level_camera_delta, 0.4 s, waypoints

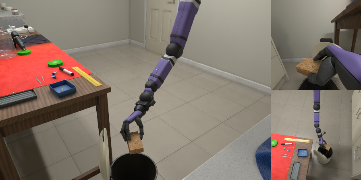R -8 635 707, 15 65 -74, -90 -21 -37, 51, tips 15 13 122, 21 74 123, 4 85 123, -12 81 119, -28 80 107. Camera 1187, 0 47 88, 100 0 0

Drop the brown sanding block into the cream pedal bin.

R500516499500501500485t498520496i499498500m501486498r500495499l500498500
